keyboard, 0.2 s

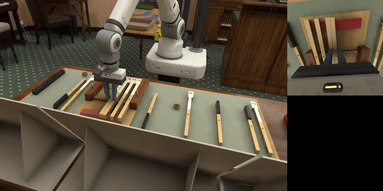R -110 459 676, -1 100 -3, -97 0 24, 17. Base. Camera 529, 2 55 83, 100 -4 0

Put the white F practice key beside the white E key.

-
